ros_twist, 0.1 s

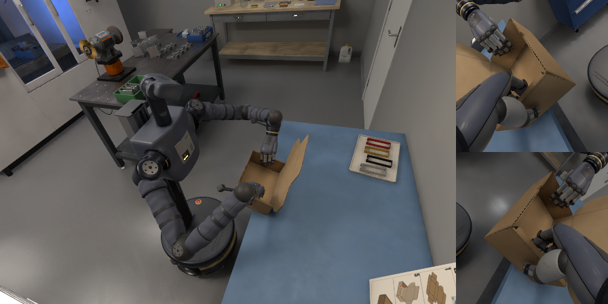R 470 -118 899, 0 0 -100, -3 100 0, 19, tips 16 34 124, 21 69 125, 4 67 125, -13 66 121, -27 73 110. L 474 144 897, 0 0 -100, 7 100 0, 9, tips 15 -42 123, 21 -65 124, 4 -68 124, -13 -64 122, -27 -73 109. Base. Camera 691 -714 1783, -33 66 -67, 93 34 -12

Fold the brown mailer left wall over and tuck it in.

right_twist: {linear: {x: 0.038, y: 0.000, z: -0.040}, angular: {x: 0.00, y: 0.00, z: 0.00}}
right_gripper: {position: 0.004}
right_thumb: {thumb_x: 0.000, thumb_y: 0.000, thumb_z: 0.000}
right_index: {index_x: 0.000, index_y: 0.000, index_z: 0.000}
right_middle: {middle_x: 0.000, middle_y: 0.000, middle_z: 0.000}
right_ring: {ring_x: 0.000, ring_y: 0.000, ring_z: 0.000}
right_little: {little_x: 0.000, little_y: 0.000, little_z: 0.000}
left_twist: {linear: {x: 0.038, y: 0.001, z: -0.041}, angular: {x: 0.00, y: 0.00, z: 0.00}}
left_gripper: {position: 0.000}
left_thumb: {thumb_x: 0.000, thumb_y: 0.000, thumb_z: 0.000}
left_index: {index_x: 0.000, index_y: 0.000, index_z: 0.000}
left_middle: {middle_x: 0.000, middle_y: 0.000, middle_z: 0.000}
left_ring: {ring_x: 0.000, ring_y: 0.000, ring_z: 0.000}
left_little: {little_x: 0.000, little_y: 0.000, little_z: 0.000}
cmd_vel: {linear: {x: 0.000, y: 0.000}, angular: {z: 0.00}}
